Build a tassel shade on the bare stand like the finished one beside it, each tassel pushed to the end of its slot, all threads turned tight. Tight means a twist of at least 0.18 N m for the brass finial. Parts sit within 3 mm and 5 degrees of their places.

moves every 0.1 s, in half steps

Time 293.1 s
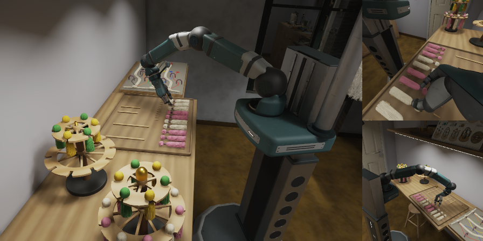C531 R496642547554581525506525403020t515522625i515572626m506544574e524554512

R538514518456476492500
R526510512466484496500
R514506504482492498500
hold
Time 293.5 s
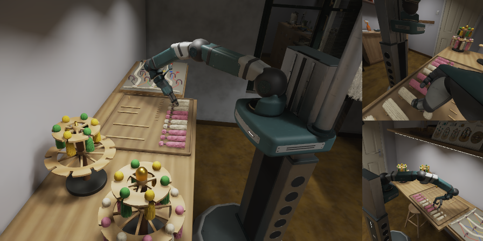C531 R502644550554583511519500402020t515522625i515572626m506544574e525565517

hold
hold
hold
hold
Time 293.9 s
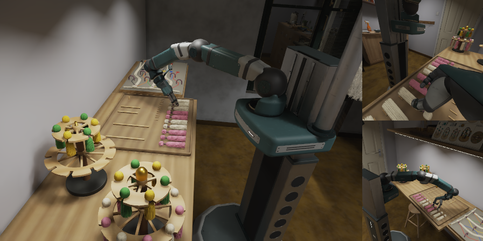C531 R502645550555583511519500402020t515522625i515572626m506544574e525565517

R504510502t500502500i500498500
R510522506500502500500
R516534508500504500500
R520538508
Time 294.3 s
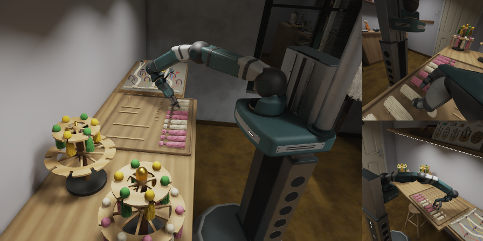C531 R505650551555583510517500402018t515524625i516570626m506544574e526568518

R520534506500504502500
R516528504
R510520502500502500500
R506514500
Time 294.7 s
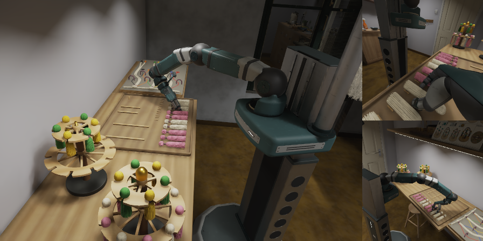C531 R508655552555583509516500401018t515524625i516570626m506544574e527570520

hold
hold
hold
Rt500506500i500494500
hold
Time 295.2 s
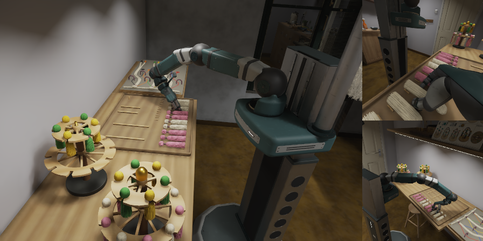C531 R508655552555583509516500401016t515525625i516569626m506544574e527570520

Rt500506500i500494500
Rt500505500i500493500
Rt500505498i500494498
Rt500509497i501489497m500500497
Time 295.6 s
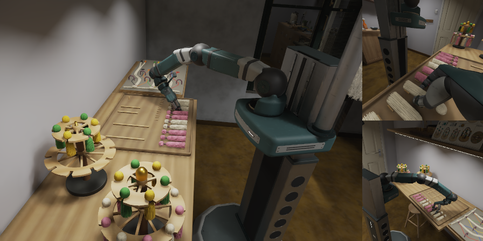C531 R508655552555583509516500401010t516529625i515564626m506544574e527570520

Rt501514496i502486495
Rt501514496m500500497
Rt501514496i502486496m500500497
Rt501514496m500500497
